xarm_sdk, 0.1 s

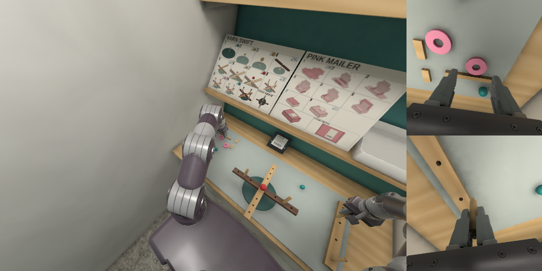R 552 -314 113, 16 -3 -99, 22 97 0, 13. L 579 426 65, 30 1 -95, -2 100 0, 57. Base. Camera 0 54 813, 47 46 -75, 70 -72 0
right.set_servo_cartesian([551.8, -314.0, 113.4, 179.8, 9.2, 167.0])
right.set_gripper_position(120)
left.set_servo_cartesian([579.0, 426.3, 65.3, 179.9, 17.5, -179.1])
left.set_gripper_position(520)
base.move(0.0, 0.0, 0.0)

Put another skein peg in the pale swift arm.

right.set_servo_cartesian([548.2, -257.2, 125.5, 179.8, 9.1, 175.5])
right.set_gripper_position(3)
left.set_servo_cartesian([579.3, 426.6, 65.0, 179.9, 17.5, -179.1])
base.move(-0.1, -0.1, 0.0)
